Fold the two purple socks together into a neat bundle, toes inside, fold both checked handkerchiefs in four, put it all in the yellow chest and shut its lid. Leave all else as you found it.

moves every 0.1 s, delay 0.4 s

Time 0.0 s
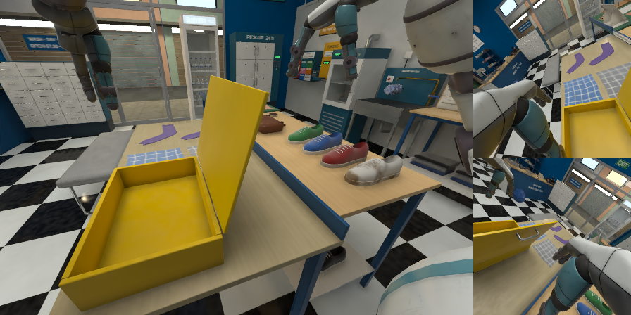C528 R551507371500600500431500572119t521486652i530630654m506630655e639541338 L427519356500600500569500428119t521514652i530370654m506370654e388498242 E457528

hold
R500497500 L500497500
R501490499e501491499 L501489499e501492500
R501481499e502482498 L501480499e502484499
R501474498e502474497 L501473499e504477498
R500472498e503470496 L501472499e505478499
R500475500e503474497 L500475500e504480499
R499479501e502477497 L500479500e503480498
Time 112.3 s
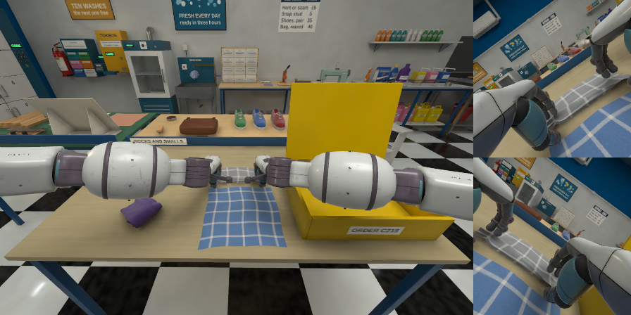C531 R529623405499594533494467594035t521531653i534585655m509585655e630559306 L477623405500594533496533406038t521473654i533414655m509414654e380545308 E500532

R506499453488500499500e514490488 L506498452489500500500
R505502457488500500500e512492489 L505500456488500500500
R504501466488500500500 L504500465488500500500
R503501475489500499500 L503499475489500501500
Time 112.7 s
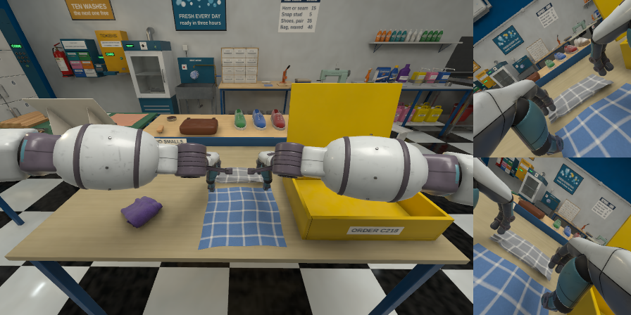C531 R531612387499598520494480598062t521517653i534599655m509600655e638550301 L479612386500598519497519402063t521484654i534401655m509401654e375534304 E500532

R501501487492500499500 L502501486
L501500496497500500500
R500500500
hold
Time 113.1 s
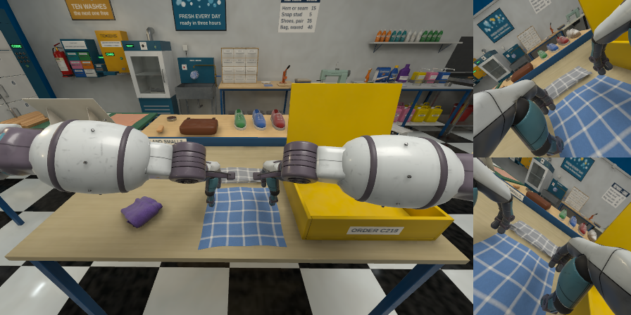C531 R532612371499600507494493600064t521516653i534600655m509601655e641548297 L480612371501600506497506400064t521484653i534400655m509400654e373532303 E500532

hold
hold
hold
R500500501
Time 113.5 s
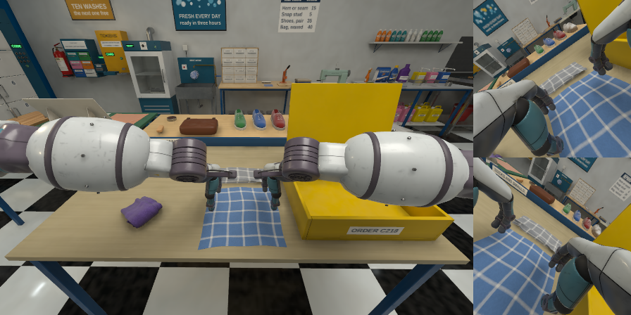C531 R533612367500600500494500600064t521516653i534600655m509601655e641547297 L481612367500600500497500400064t521484653i534400655m509400654e374531302 E500532

hold
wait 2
R501509499 L501509499
R501518499 L501518498
R502526499e501511499 L501525499
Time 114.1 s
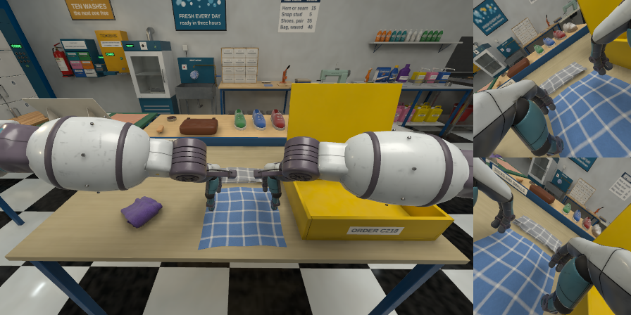C531 R533612368500600500494500600064t521516653i534600655m509601655e641547297 L481612367500600500497500400064t521484653i534400655m509400654e374531303 E500532

R501527500e500509500 L501525500
R500526499 L501524500
R500521499 L500520499e503507503
R500516499 L500515500e502506502
